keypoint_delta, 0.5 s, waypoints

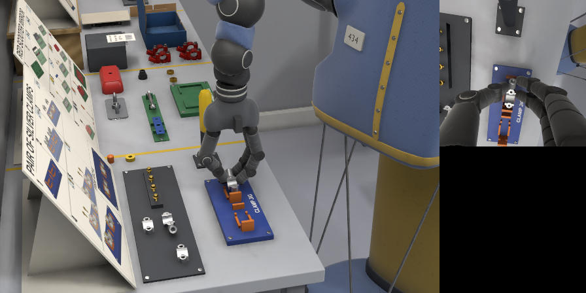R 10 766 1255, -1 100 4, 96 0 29, 12, tips 0 -19 176, 15 16 178, -15 16 178. Base. Camera 813, -1 49 87, 100 2 0

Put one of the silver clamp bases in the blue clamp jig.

R500501494508499501486499495t500506498i500497499m500496499 B500500500
